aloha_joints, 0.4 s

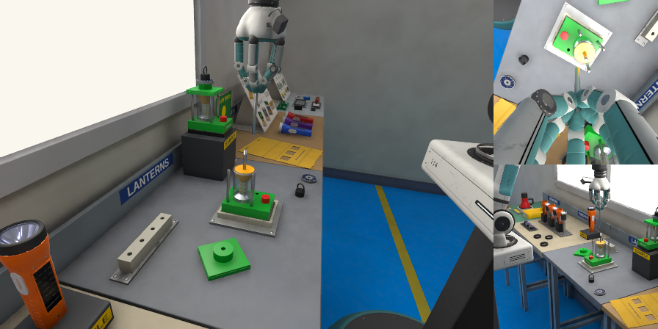R joints 7 13 97 0 71 22, 567 -57 332, 0 1 -100, 88 -48 0, 4, tips 0 -8 147, 10 -3 147, 7 9 147, -6 8 147, -8 -1 149. Torso joints 657. Camera 492 548 428, 13 -89 -43, -98 -17 5
[0.116, 0.220, 1.686, 0.007, 1.234, 0.383, 0.02, 0.000, -0.008, 0.147, 0.010, -0.003, 0.147, 0.007, 0.009, 0.147, -0.006, 0.008, 0.147, -0.008, -0.001, 0.149, 0.657]

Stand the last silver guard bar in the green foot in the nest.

[0.145, 0.282, 1.846, -0.001, 1.019, 0.408, 0.00, 0.000, 0.001, 0.142, 0.000, 0.001, 0.141, 0.001, 0.000, 0.142, 0.001, -0.003, 0.139, 0.007, 0.001, 0.141, 0.657]
